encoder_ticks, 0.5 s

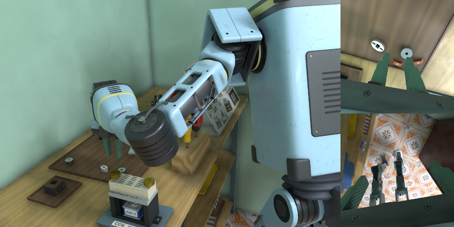R joints 102 37 -57 131 -76 115 -85, 330 -157 301, 0 0 -100, 0 -100 0, 110. L joints -41 41 62 121 68 -95 -42, 142 591 78, 1 0 -100, -47 -88 -1, 27. Torso joints 459. Base. Camera -723 545 572, 91 -15 -39, -18 -98 -4
3204,2472,1399,3542,1180,3358,1081,110,1585,2517,2759,3424,2818,971,1572,27,459,0,0,2048

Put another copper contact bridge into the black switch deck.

3204,2472,1399,3542,1180,3358,1082,110,1539,2457,2752,3390,2797,1037,1376,27,459,0,0,2048
